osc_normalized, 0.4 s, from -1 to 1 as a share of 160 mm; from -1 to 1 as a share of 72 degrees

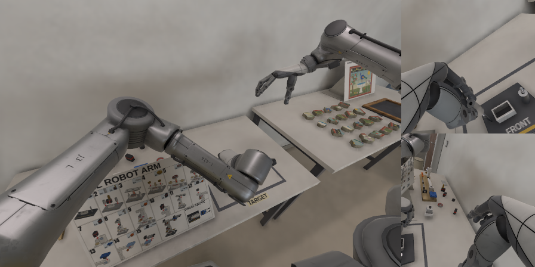R 619 -429 352, -9 25 -96, 49 85 17, 104, tips 9 -10 133, 25 112 135, 6 113 135, -11 113 131. L 466 -208 118, 8 -2 -100, -97 -21 -7, 7, tips 16 -37 134, 26 -64 136, 7 -57 134, -11 -46 60. Base. Camera 138 -21 639, 74 -15 -66, -20 -98 0

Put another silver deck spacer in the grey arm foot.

[0.000, 0.000, 0.000, 0.000, 0.000, 0.000, -1.00, 0.000, 0.000, 0.000, 0.000, 0.000, 0.000, 0.000, 0.000, 0.000, 0.000, 0.000, 0.000, 0.002, 0.002, -0.057, 0.000, -0.003, 0.000, 1.00, 0.000, 0.000, 0.000, 0.000, 0.000, 0.000, 0.000, 0.000, 0.000, 0.000, 0.000, 0.000, 0.000, 0.000, 0.000]
